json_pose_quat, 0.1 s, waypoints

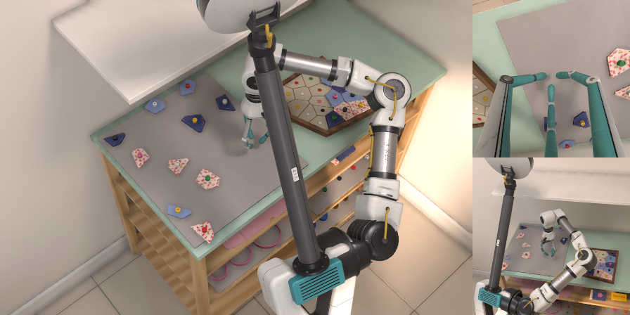R 634 -101 61, 0 -1 -100, 48 88 -1, 24, tips 0 -18 200, 16 9 200, -16 9 200. Base. Camera -278 423 1445, 52 -26 -81, -45 -89 0
{"arm": {"position": [0.634, -0.101, 0.061], "rotation": [0.001, 0.246, 0.969, -0.003], "gripper": 0.024, "thumb": [0.000, -0.018, 0.200], "index": [0.016, 0.009, 0.200], "middle": [-0.016, 0.009, 0.200]}, "base": [0.000, 0.000, 0.000]}

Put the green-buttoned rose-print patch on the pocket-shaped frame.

{"arm": {"position": [0.621, -0.043, 0.061], "rotation": [-0.001, 0.245, 0.969, 0.000], "thumb": [0.000, -0.018, 0.199], "middle": [-0.016, 0.010, 0.200]}}
